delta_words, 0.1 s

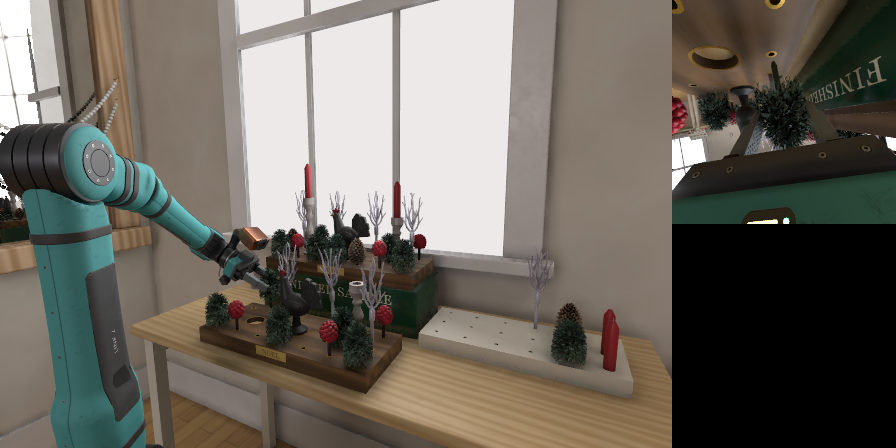R -201 319 1014, 84 50 -23, 26 0 97, 58. Camera 445, 0 15 99, 100 2 0

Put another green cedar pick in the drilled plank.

R down 5 tipaway 0 close 6
